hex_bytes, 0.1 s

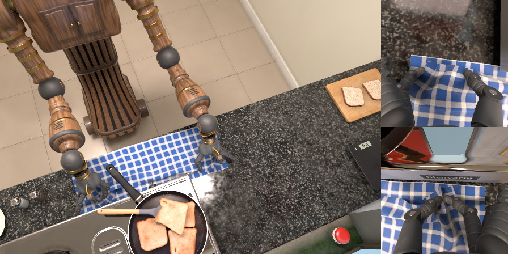R -279 1220 175, 28 86 -42, -87 5 -48, 1, tips 0 -13 145, 23 100 131, 0 6 147, -23 96 135. L 174 1238 323, 16 87 -47, -93 -3 -37, 80, tips 0 49 145, 23 -102 129, 0 -48 147, -23 -101 131. Camera 1257, 6 93 37, 100 -7 0

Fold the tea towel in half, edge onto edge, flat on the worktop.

7FF8117FE7FE800803FFF80080080080080080080080080080080080080A8128067FE8008035E6800800800800800800800800800800800800
